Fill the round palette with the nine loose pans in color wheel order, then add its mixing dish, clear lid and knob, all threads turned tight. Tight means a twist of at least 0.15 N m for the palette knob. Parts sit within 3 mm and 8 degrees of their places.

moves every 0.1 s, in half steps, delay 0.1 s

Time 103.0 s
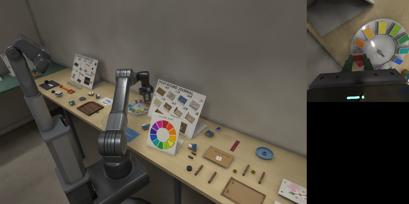C532 R471725612500600500407500462031e447629530

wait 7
R500498496
hold
hold
hold
hold
hold
hold
R501508498
R501518498
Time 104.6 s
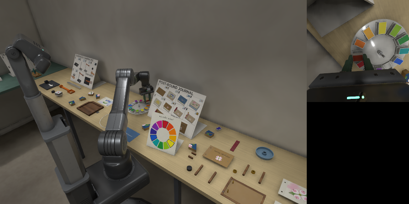C532 R471726611500600500407500462031e447629529

R501522498
R501516498
R501512498
R499508497
hold
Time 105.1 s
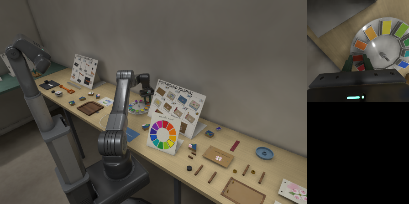C532 R471731611500600500407500462031e448632531

hold
hold
R499500497500500500530
hold
hold
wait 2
